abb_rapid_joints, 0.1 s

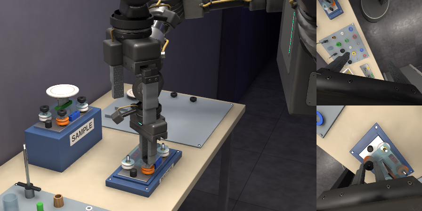R joints 83 1 -109 91 -71 -8 -44, 456 -20 74, 0 0 -100, 69 -72 0, 25. L joints 147 47 -133 123 -73 31 -166, 419 360 400, 0 0 -100, -61 79 0, 110. Torso joints 898. Camera 268 1093 728, 13 -90 -41, -99 -15 1
T_ROB_R: MoveAbsJ [82.7,1.3,-109.1,90.9,-70.7,-7.6,-44.2], vmax, fine, tool0;
T_ROB_R: g_MoveTo 24.5;
T_ROB_L: MoveAbsJ [146.8,47.5,-132.8,123.1,-73.4,31.3,-166.1], vmax, fine, tool0;
T_ROB_L: g_MoveTo 110.0;
Set_torso [898.1];

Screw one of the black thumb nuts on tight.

T_ROB_R: MoveAbsJ [82.2,1.5,-108.4,91.1,-71.4,-8.2,-11.9], vmax, fine, tool0;
T_ROB_R: g_MoveTo 15.1;
T_ROB_L: MoveAbsJ [146.9,47.4,-132.7,123.0,-73.5,31.5,-166.1], vmax, fine, tool0;
Set_torso [897.3];
